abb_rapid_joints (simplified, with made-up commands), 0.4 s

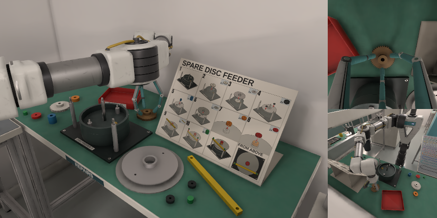R joints 90 22 -99 57 -86 80 -25, 673 -95 31, 0 0 -100, -52 -86 0, 51, tips 0 -30 200, 28 16 200, -28 16 200. Torso joints 367. Base. Camera -64 -774 627, 67 54 -51, 62 -78 0
MoveAbsJ [90.1,22.4,-99.5,56.9,-86.0,80.4,-24.5], v10, fine, tool0;
g_MoveTo 50.9;
Set_thumb [0.0,-30.5,199.6];
Set_index [28.3,16.4,199.7];
Set_middle [-28.2,16.0,199.6];
Set_torso [366.5];
Set_base [0.0,0.0,0.0];

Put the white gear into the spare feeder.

MoveAbsJ [94.2,20.2,-99.2,64.2,-84.5,83.2,-15.4], v200, fine, tool0;
g_MoveTo 44.2;
Set_thumb [0.0,-28.8,199.4];
Set_index [24.6,13.9,199.6];
Set_middle [-24.6,14.6,199.6];
Set_torso [367.6];
Set_base [0.1,0.0,0.0];
